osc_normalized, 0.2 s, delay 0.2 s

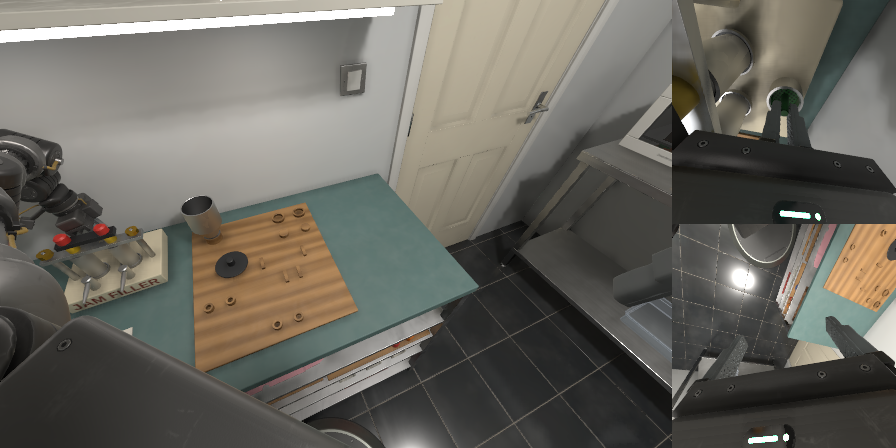R 266 -183 488, 11 16 -98, 20 96 18, 110. L 339 809 94, 12 -12 -98, 70 72 -1, 11. Base. Head 21 46. Camera 125 29 649, 64 25 -72, 36 -93 0

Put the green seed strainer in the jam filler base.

[0.000, 0.000, 0.000, 0.000, 0.000, 0.000, -1.00, 0.001, -0.001, -0.004, 0.000, 0.000, 0.000, 1.00, 0.000, 0.000, 0.000, 0.000, 0.000]
